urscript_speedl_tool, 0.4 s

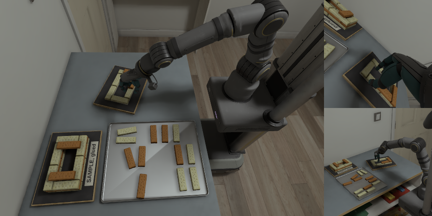R -93 544 435, -3 100 0, -99 -3 14, 19, tips 12 17 105, 13 61 106, 6 37 62. Base. Camera 631, 5 83 55, 100 -6 0

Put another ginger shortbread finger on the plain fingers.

speedl(in_tool([0.176, -0.127, 0.025, 0.00, 0.00, -0.25]), a=5)
rq_move(195)
set_thumb([0.000, 0.000, 0.000])
set_index([0.000, 0.000, 0.000])
set_middle([0.000, 0.000, 0.000])
set_base([0.000, 0.000, 0.000])
